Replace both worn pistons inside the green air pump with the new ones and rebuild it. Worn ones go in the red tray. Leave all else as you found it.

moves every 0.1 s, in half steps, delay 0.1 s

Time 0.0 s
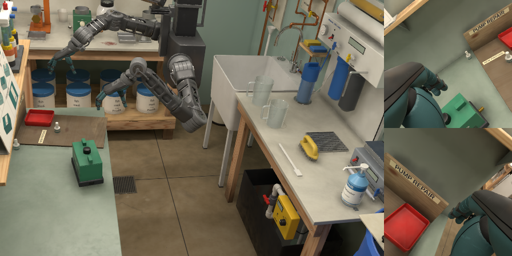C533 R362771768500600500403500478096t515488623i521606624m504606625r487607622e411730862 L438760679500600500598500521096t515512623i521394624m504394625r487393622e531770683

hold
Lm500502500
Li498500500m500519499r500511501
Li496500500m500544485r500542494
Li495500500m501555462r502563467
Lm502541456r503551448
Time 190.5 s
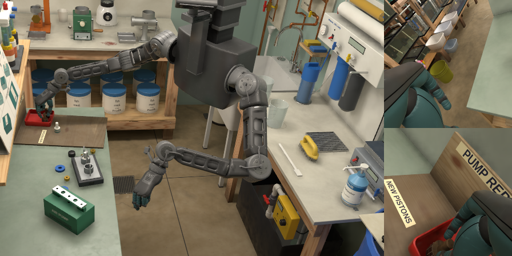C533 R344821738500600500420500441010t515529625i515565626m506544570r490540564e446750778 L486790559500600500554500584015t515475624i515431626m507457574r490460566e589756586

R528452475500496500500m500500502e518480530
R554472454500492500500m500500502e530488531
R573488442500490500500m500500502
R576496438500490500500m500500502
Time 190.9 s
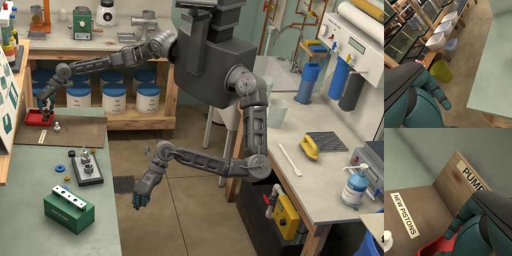C533 R350812734500600500421500438011t515529625i515565626m506543572r490541566e449746783 L486790559500600500554500584015t515475624i515431626m507457574r490460566e589756586

R564500448500490500500m500500502
R547500461
R525498479
R507500493500498500500
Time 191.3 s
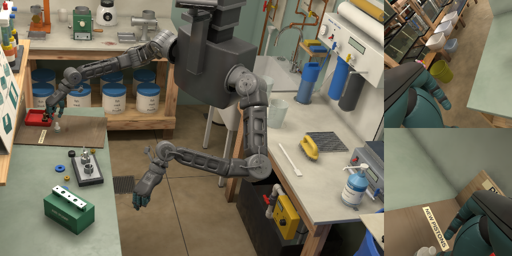C533 R363812723499600500425500434011t515528625i515565626m506543574r490541566e456748787 L486790559500600500554500584015t515475624i515431626m507457574r490460566e589756586

R500500500
hold
R500504502
R497522505498500498500
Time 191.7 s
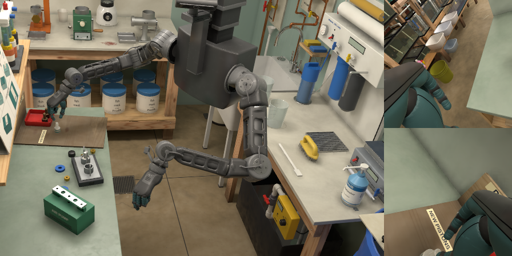C533 R365811722499600501426500433011t515528625i515565626m506543574r490541566e457748787 L486790559500600500554500584015t515475624i515431626m507457574r490460566e589756586

R494538507
R497544505
R499540504
R500522502
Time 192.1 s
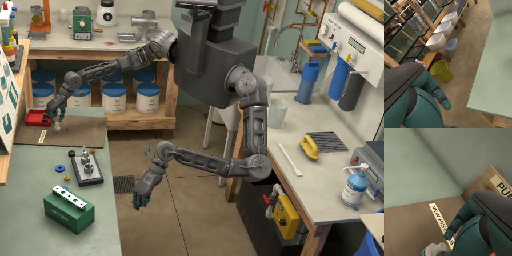C533 R364818723500600500426500433011t515528625i515565626m506543574r490541566e456750785 L486790559500600500554500584015t515475624i515431626m507457574r490460566e589756586

hold
R500500500
hold
Rt500506500i500494500
R500500498
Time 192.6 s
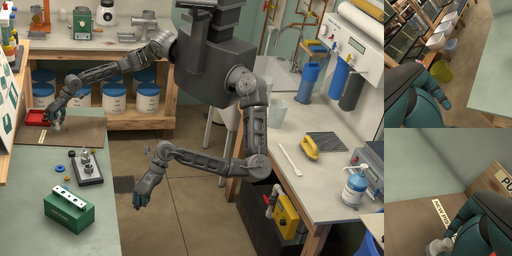C533 R364821723500600500426500433010t515529625i515565626m506543574r490541566e456751784 L486790559500600500554500584015t515475624i515431626m507457574r490460566e589756586

Rt500506500i501494500
Rt500505500i501493500
Rt501503499i501495499
Rt501507497i501492497m500500498r500500498
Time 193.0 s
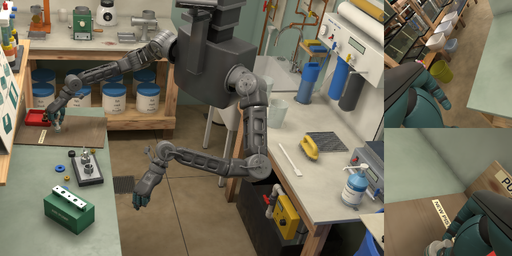C533 R364821723500600500426500433003t515534625i516559627m506543574r490541566e456751784 L486790559500600500554500584015t515475624i515431626m507457574r490460566e589756586

R500500500t501510496i501490496m500500497r500500497
R500496500m500500497
R501490496t501512497i502490497m500500497r500500497
R510476484500498500500t501511497m500500497r500500497
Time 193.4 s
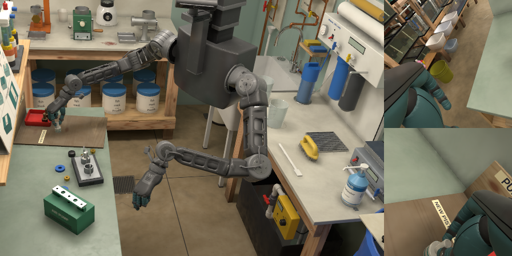C533 R364821723500600500426500433002t515534624i516558626m506544572r490541563e456751784 L486790559500600500554500584015t515475624i515431626m507457574r490460566e589756586

R521462468500496500500m500500497
R538458445500494500500m500500497r500500497
R553460423500492500500
R559464412500490500500i501489496m500500497r500501497
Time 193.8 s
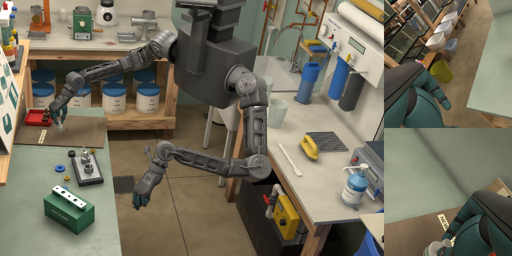C533 R370813714500600500428500430002t515535624i516559626m506544568r490541559e457750785 L486790559500600500554500584015t515475624i515431626m507457574r490460566e589756586

R559464410498490500500
R559464412498490498500m500500497r500501498
R559464412500490498500
R559462412500492500500
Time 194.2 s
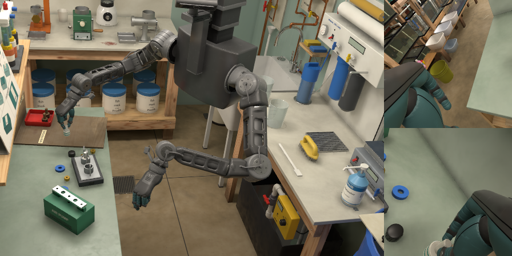C533 R384805695501600500433500425002t515534624i516558626m507544565r490542557e457752783 L486790559500600500554500584015t515475624i515431626m507457574r490460566e589756586

R559462412500492500500m500501498r500501499
R559464414500490500500
R559464414498490500500
R559464412498490500500
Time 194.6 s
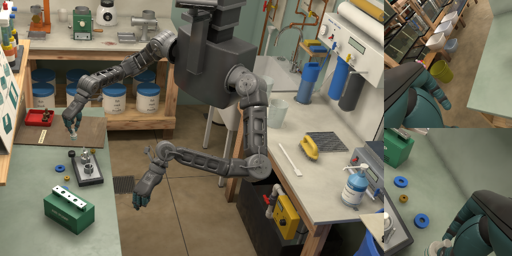C533 R396797676500600500439500421002t515534624i516558626m507545563r490543556e453756777 L486790559500600500554500584015t515475624i515431626m507457574r490460566e589756586

R559464412500490500500
R557464412500490500500
R559466412500490498500
R561478413498490498500
